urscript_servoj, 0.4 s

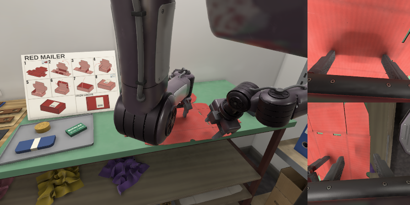R joints 1 31 -83 109 61 -62 -64, 287 -60 51, 49 0 -87, -87 1 -49, 62. L joints 2 3 -37 83 17 -70 20, 449 33 17, 26 0 -96, 2 100 0, 100. Torso joints 927. Base. Camera -144 271 434, 85 -21 -48, -24 -97 0
servoj([0.0244, 0.5373, -1.4439, 1.9056, 1.0585, -1.0834, -1.1122]) # right
rq_move(111) # right
servoj([0.0384, 0.0444, -0.6463, 1.4506, 0.2937, -1.2238, 0.3485]) # left
rq_move(23) # left
set_torso([0.927])
set_base([0.000, 0.000, 0.0000])

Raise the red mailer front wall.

servoj([0.0275, 0.4955, -1.4564, 1.8516, 1.0807, -1.0700, -1.1075]) # right
servoj([0.0365, 0.0391, -0.6349, 1.4229, 0.2861, -1.2005, 0.3504]) # left
